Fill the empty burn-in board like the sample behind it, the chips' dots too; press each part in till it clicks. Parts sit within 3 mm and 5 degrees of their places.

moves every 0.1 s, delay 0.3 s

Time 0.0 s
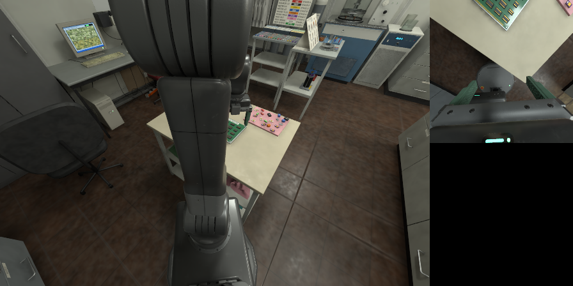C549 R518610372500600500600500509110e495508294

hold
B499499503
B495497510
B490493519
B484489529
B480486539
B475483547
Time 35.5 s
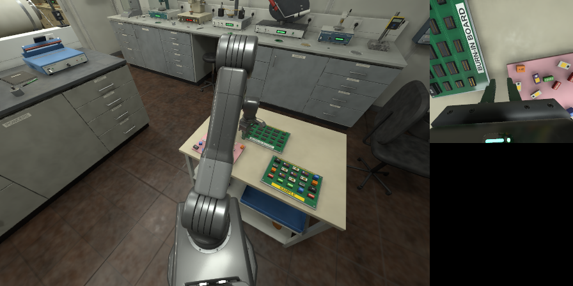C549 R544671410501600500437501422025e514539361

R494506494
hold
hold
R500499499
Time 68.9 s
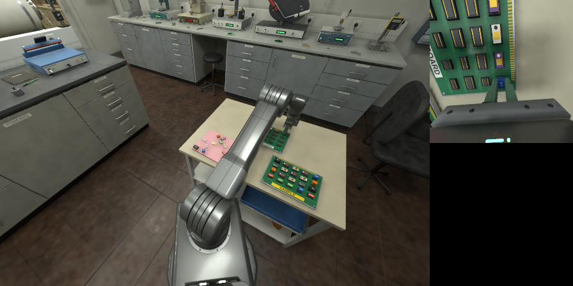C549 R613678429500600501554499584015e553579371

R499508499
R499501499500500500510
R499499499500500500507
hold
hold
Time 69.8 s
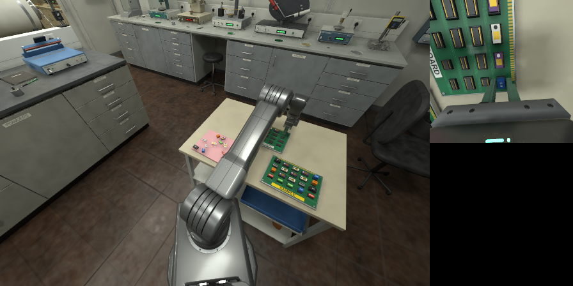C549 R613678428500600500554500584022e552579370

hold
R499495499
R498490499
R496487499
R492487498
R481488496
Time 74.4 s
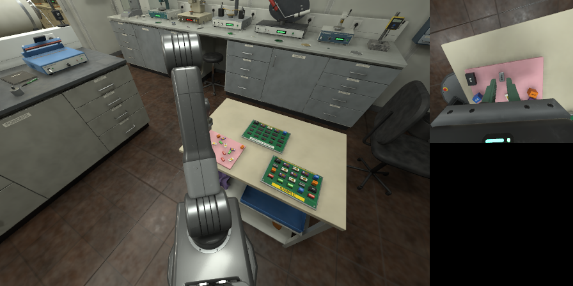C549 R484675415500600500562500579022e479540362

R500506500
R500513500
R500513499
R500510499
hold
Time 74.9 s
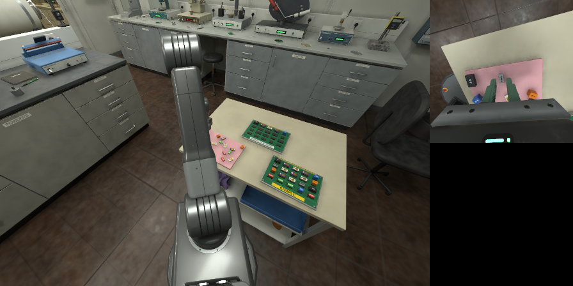C549 R484676415500600500562500579022e478541363

hold
R501499499500500500478
hold
R500500500
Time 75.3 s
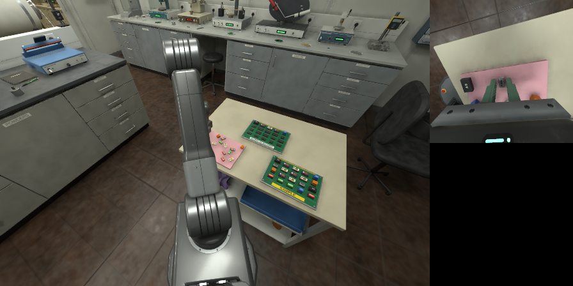C549 R484680415500600500562500579022e478543366

hold
hold
hold
hold
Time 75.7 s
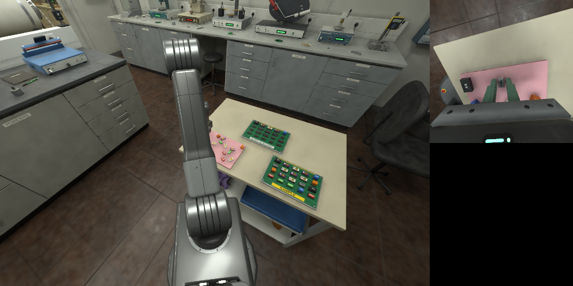C549 R484680415500600500562500579012e478544366

hold
R500493499
R501487499
R502483499501501500500
R505482500501504500500
R512484502500512500500
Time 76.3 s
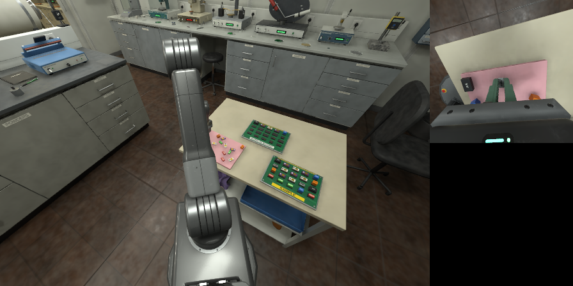C549 R484679415500600500562500579012e478543365

R521487505499521500500
R531492508500530500500
R538495509500537500500
R541497509500541500500
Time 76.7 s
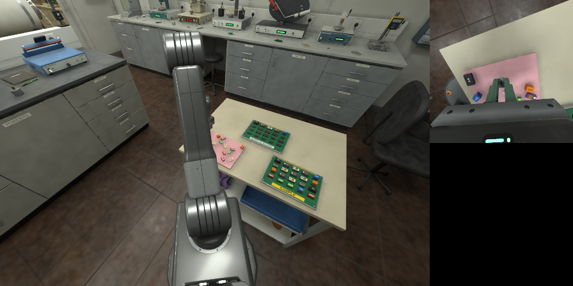C549 R488672416500600500571500570012e480539362

R542499510500542500500
R542500510500542500500
R541499510500541500500
R541499510500541499500
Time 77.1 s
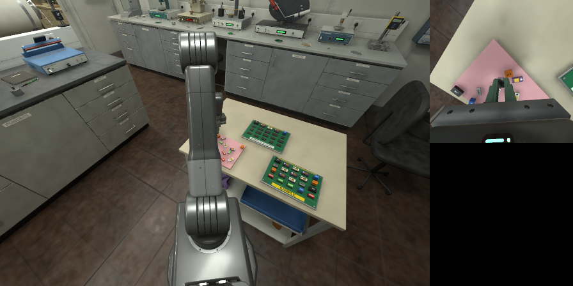C549 R504670420500600500598500521012e489539363

R541500510500541499500
R541499510501542500500
R542499510501542500500
R542499509500541499500
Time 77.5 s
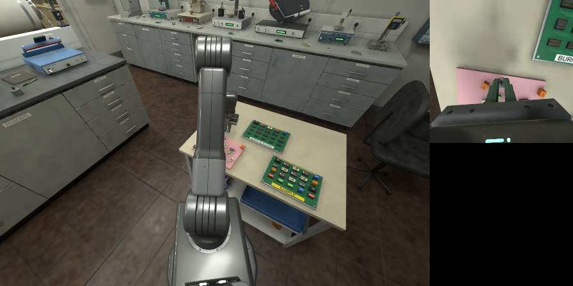C549 R522670425500600499592500460012e500542366

R541499510500541499500
R540499510500542500500
R541499510500542500500
R541500510500541500500
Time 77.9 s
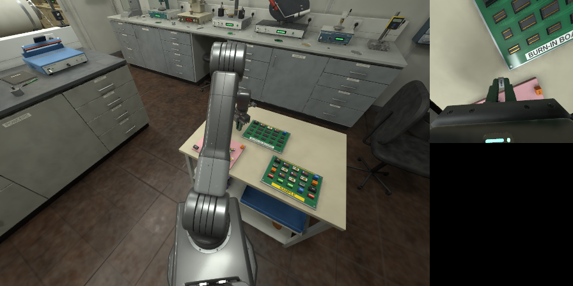C549 R540670429500600500551500414012e510547369

R540499510501540499500
R536500508501537499500
R531501507500532500500
R523502505500524500500
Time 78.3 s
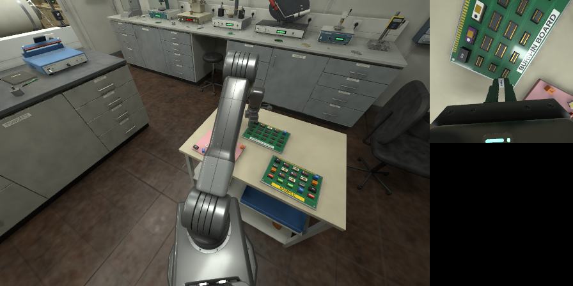C549 R558670434499600500491500400012e520553371

R515504503500517499500
R508503502500510499500
R504503501501505500500
hold
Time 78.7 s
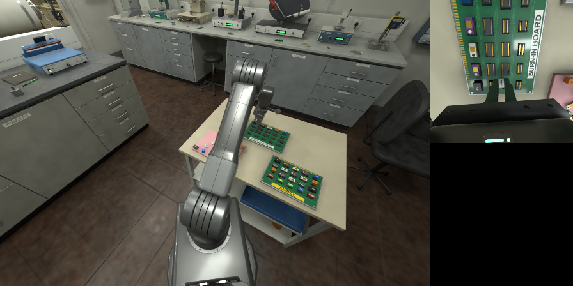C549 R570671437500600500450500413012e527560373

hold
R499499499
hold
hold
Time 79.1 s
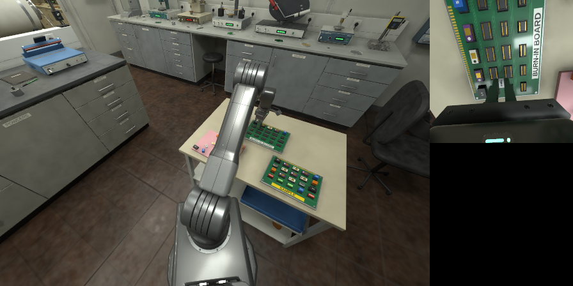C549 R572673438500600501444500417012e529562374

hold
R498499499
hold
hold
R499498499
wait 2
R494499509500499500500
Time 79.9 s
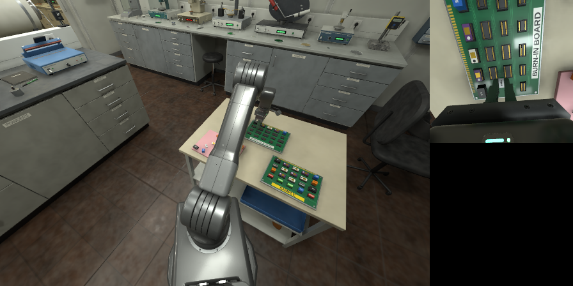C549 R572673438500600500444500417012e529561374

R489499518
R487499521500498500500
R489499518500498500500
R493498510
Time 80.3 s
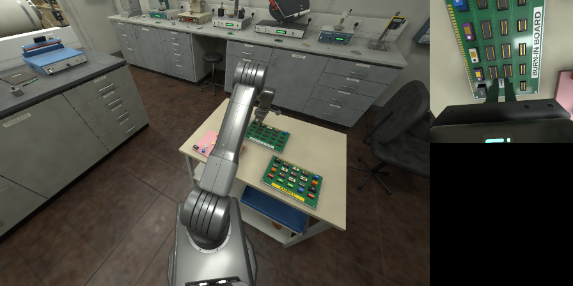C549 R571673439500600501444500417012e528562375

hold
R500499499
hold
R499500499
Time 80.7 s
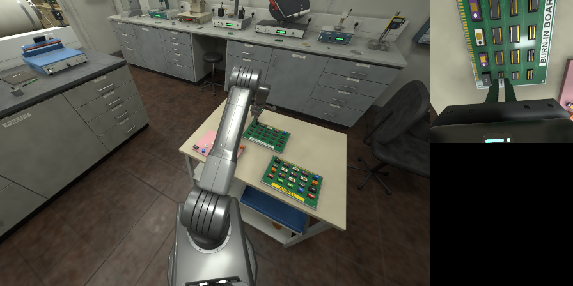C549 R567673447500600500446500416012e526566378

R499505499
R499510499
R499511499
R499508500
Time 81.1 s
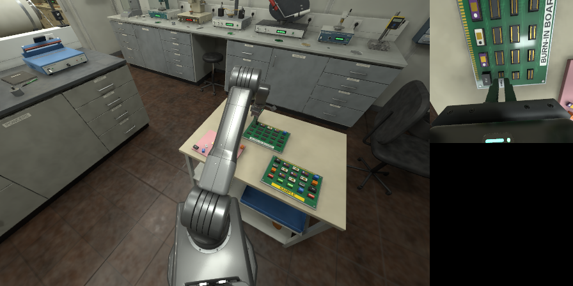C549 R567673447500600500446500416012e526566378

R500506500
R500505499
R499506499
R499508499
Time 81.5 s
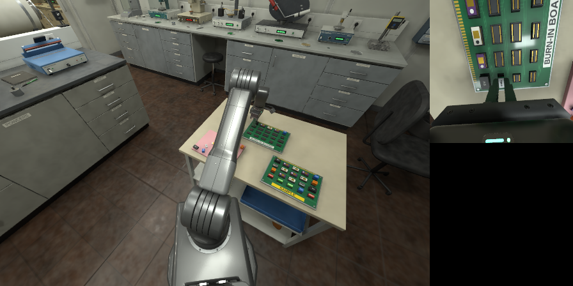C549 R567677447500600500446500416012e526569379

R499512499
R499515499
R499516499
hold
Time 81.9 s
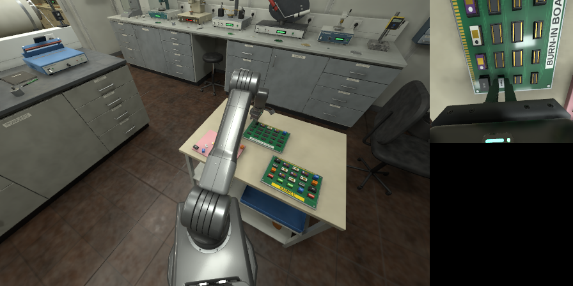C549 R567679447500600500446500416012e527570380

hold
R499507499
R499500499499500500510
R499499499500500500507
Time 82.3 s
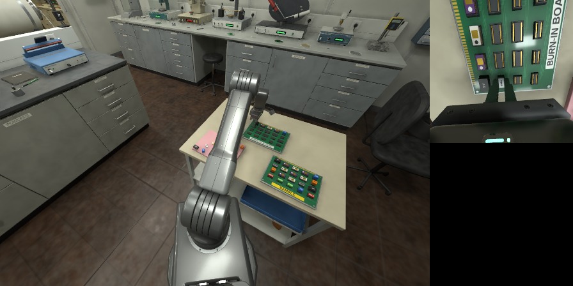C548 R567679448500600501446501416012e527571381

hold
R499498500
hold
hold
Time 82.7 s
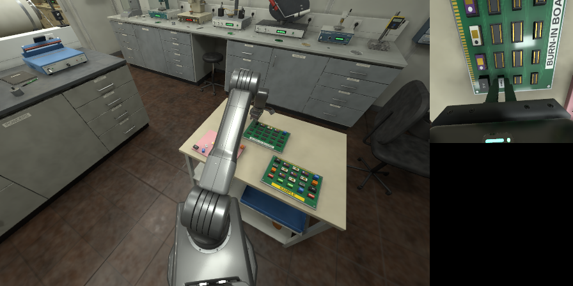C549 R567679447500600500446500416020e526570380

hold
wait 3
R499495499
R499490498
R498486497
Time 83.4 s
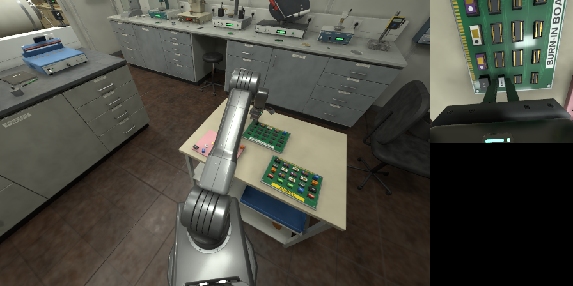C549 R567679447500600500446500416019e526570380

R495485494500499500522
R486487486500496500500
R477490475500493500500
R466492464500490500500
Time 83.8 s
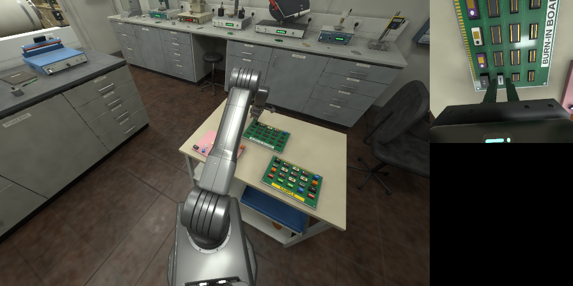C549 R566675446500600500446500416019e526567378

R458495455500487500500
R455497451500486500500
R454499451499487500500
R454500451499487500500
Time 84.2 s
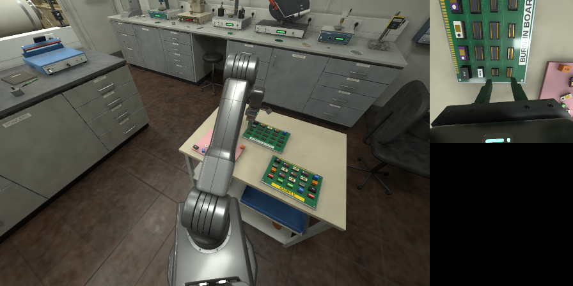C549 R555671434500600501457500410041e521555373

R455500451500487500500
R460500455500488500500
R466502461499489500500
R474506471499492500500
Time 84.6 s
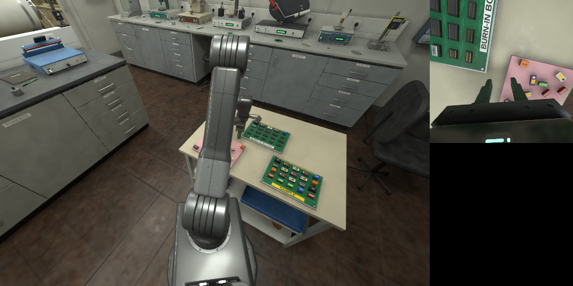C549 R535671413500600500476500403041e510541363

R482507481500495501500
R490507489500497501500
R495506494
R498503497
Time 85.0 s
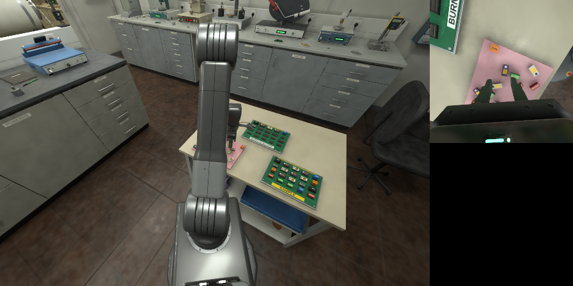C549 R522673399501600500490500400041e502534357

hold
hold
hold
hold
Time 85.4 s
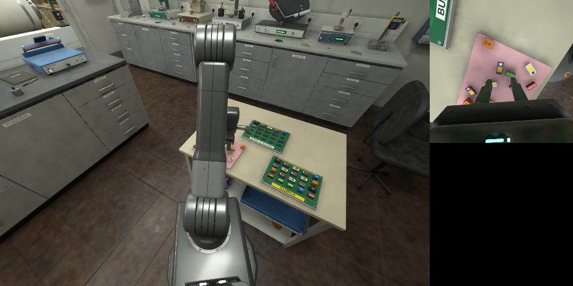C549 R520675396500600500492500400041e500534358

R500500500
hold
R500500499
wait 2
R496500507500499500500
R492500515500498500500
R491499518500498500500
R492498515500498500500
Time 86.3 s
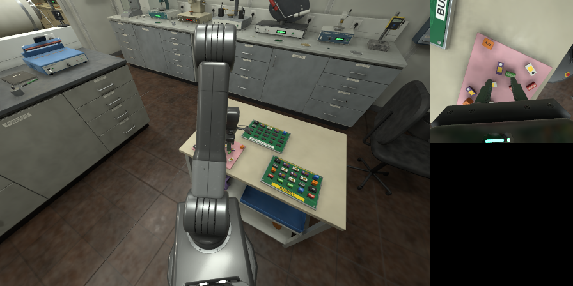C549 R520675397500600500492500400041e501534358

R495499508
hold
hold
hold
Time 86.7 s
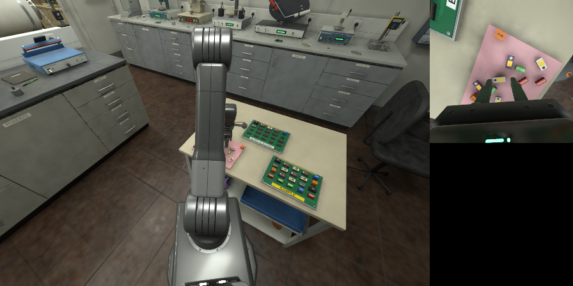C549 R517675403500600500495500400041e498536360

hold
R500506499
R500513499
R500514500
R500510500
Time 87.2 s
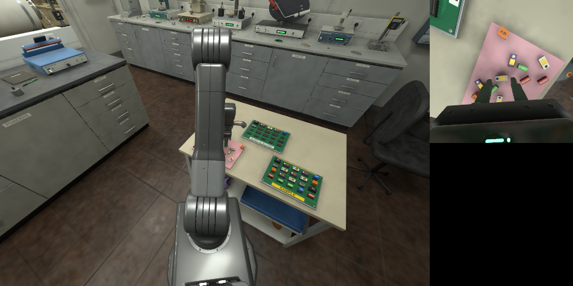C549 R516675404500600500495500400041e498536361

R500505499
hold
hold
R499499499500501500460
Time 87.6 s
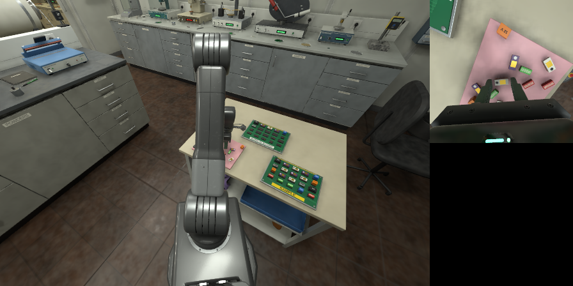C549 R516680404500600500495500400041e498540364

hold
hold
hold
hold
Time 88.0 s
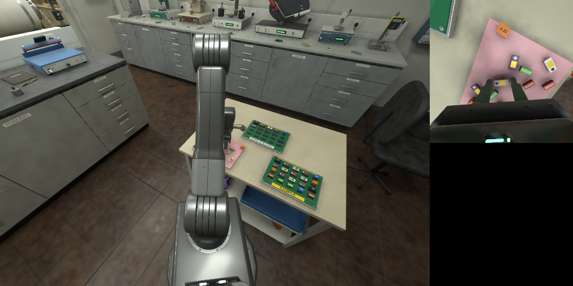C549 R516681404500600500494500400041e498540365

hold
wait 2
R500493500
R501487500
R502483500501499499500
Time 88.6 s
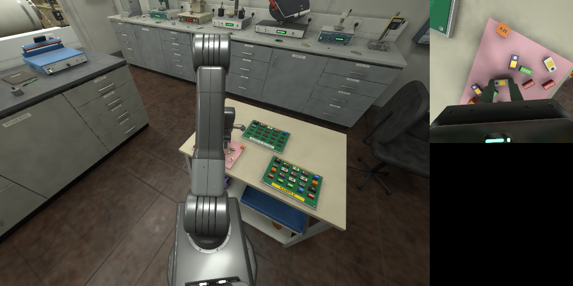C549 R516681404500600500494500400030e498540364

R506482501500497499500
R515484505500493500500
R526488510500488500500
R538492515500483500500
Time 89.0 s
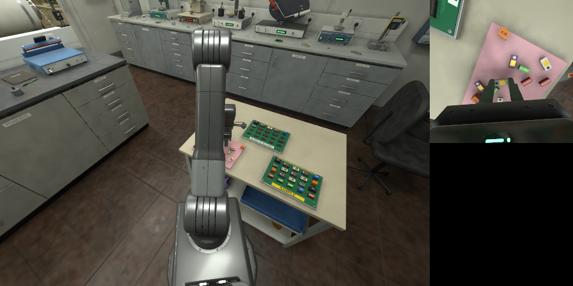C549 R517675404500600500496500400030e498537362

R547495519500479500500
R552498520500477500500
R552499521500476500500
R551499521500476499500
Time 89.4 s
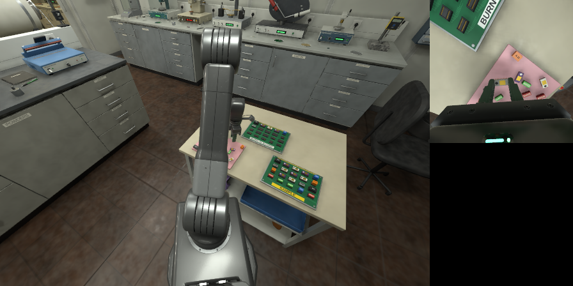C549 R530671410500600500516500401030e504536360

R551499520501477499500
R552499520501477500500
R551499520500477500500
R546500518500479499500
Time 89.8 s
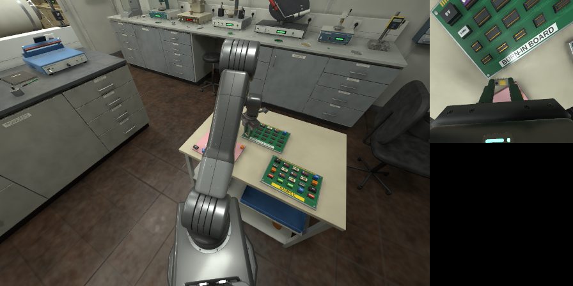C549 R553670419500600500550500413030e517544364

R539501516501482499500
R529502512501486499500
R519503508500490499500
R511504504500495500500
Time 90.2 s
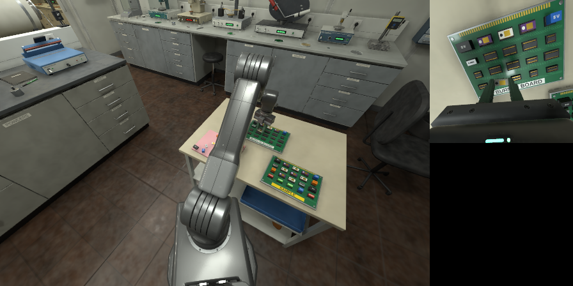C549 R574671427500600500575500434030e529553368

R505503502500498500500
hold
R499499499
hold
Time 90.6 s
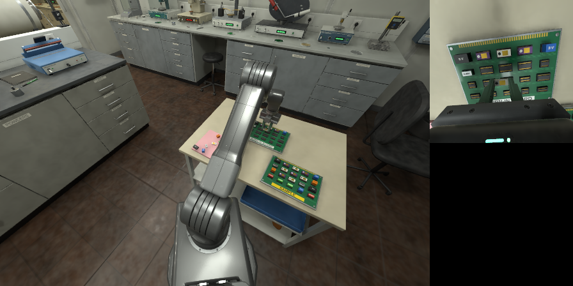C549 R582673431500600500582500443030e534560371

hold
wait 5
R494498509501499500500
R488498518501498500500
R487499521500498500500
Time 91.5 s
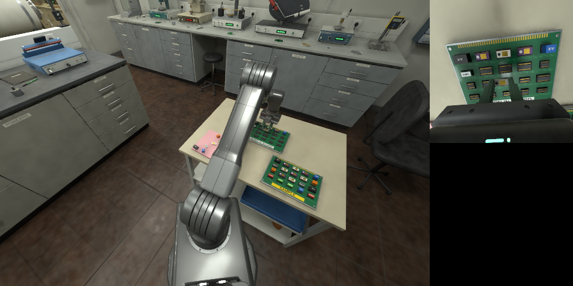C549 R582673431500600500583500444030e535561371

R490499518500498500500
R493499511
hold
hold
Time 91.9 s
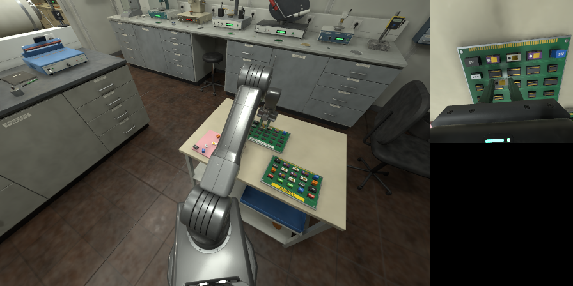C549 R578672437500600500584500445030e533563374

hold
R500505499
R500511499
R500512499
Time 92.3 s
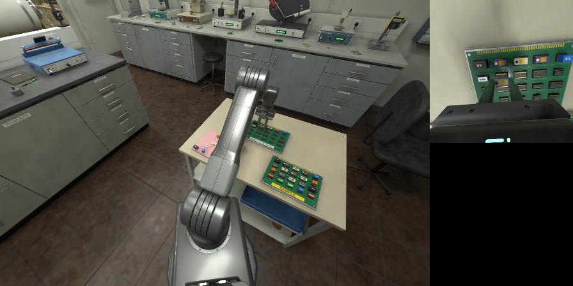C549 R577673440500600500584500446030e531565375

R500508499
R499505499
R499505499
R499507499
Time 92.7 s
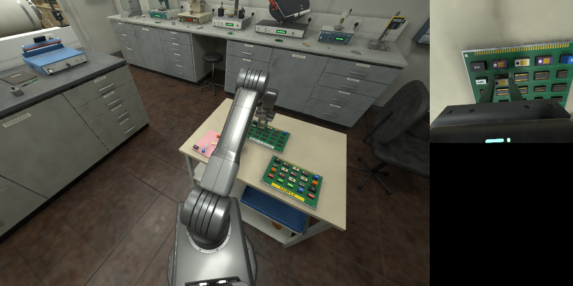C549 R577676440500600500584500446030e532567376

R500510499
R499514499
R499518499
R499518499
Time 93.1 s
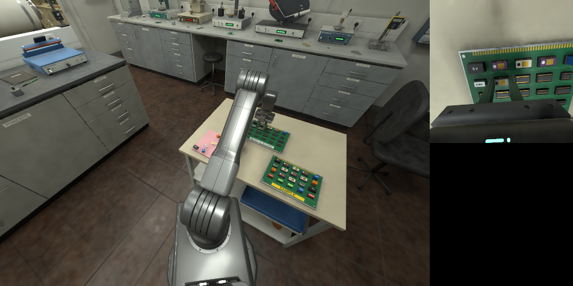C549 R577679440500600500584500446030e532569377

hold
hold
R499508499
R499500499499500500510
